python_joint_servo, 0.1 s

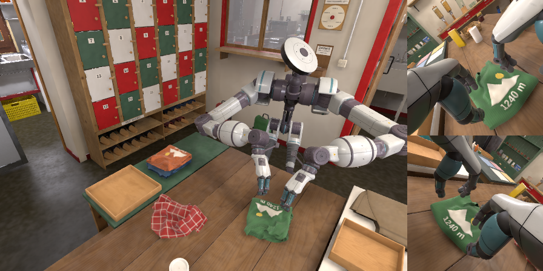R joints 93 39 -61 112 42 -76 45, 764 -54 103, 6 2 -100, 94 32 7, 48, tips 21 24 153, 30 92 154, 6 91 155. L joints 117 44 -91 105 53 -55 50, 814 83 103, 8 -3 -100, -93 37 -8, 51, tips 21 -22 153, 30 -92 155, 6 -94 154. Torso joints 344. Base. Camera 1667 -10 902, -80 -32 -51, -38 93 2
right.servo_j([1.616, 0.682, -1.073, 1.961, 0.733, -1.334, 0.790])
right.gripper.move(0.048)
right.move_thumb(0.021, 0.024, 0.153)
right.move_index(0.030, 0.092, 0.154)
right.move_middle(0.006, 0.091, 0.155)
left.servo_j([2.040, 0.772, -1.594, 1.834, 0.927, -0.968, 0.881])
left.gripper.move(0.051)
left.move_thumb(0.021, -0.022, 0.153)
left.move_index(0.030, -0.092, 0.155)
left.move_middle(0.006, -0.094, 0.154)
torso.move(0.344)
base.move(0.000, 0.000, 0.000)

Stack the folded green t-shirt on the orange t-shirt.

right.servo_j([1.598, 0.672, -1.078, 1.960, 0.683, -1.328, 0.824])
right.move_middle(0.006, 0.092, 0.155)
left.servo_j([2.027, 0.811, -1.591, 1.895, 0.924, -0.956, 0.859])
left.gripper.move(0.045)
left.move_thumb(0.021, -0.029, 0.152)
left.move_index(0.030, -0.088, 0.154)
left.move_middle(0.006, -0.093, 0.153)
